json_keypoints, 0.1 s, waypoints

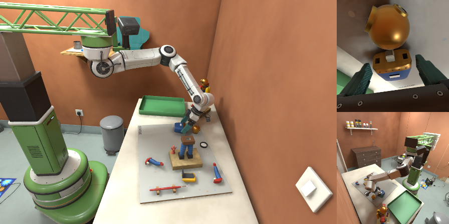R 792 -66 44, -46 7 -88, -15 -99 0, 93. Base. Camera 568 -935 699, 12 84 -53, 99 -10 6
{"arm": {"points": [847.5, -75.0, 149.6, 800.1, -10.7, 43.8, 783.3, -122.1, 43.6]}, "base": [0.0, 0.0, 0.000]}

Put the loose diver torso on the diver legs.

{"arm": {"points": [847.8, -74.6, 149.9, 797.6, -30.4, 43.8, 786.6, -102.2, 44.0]}, "base": [-0.5, 0.4, -0.001]}
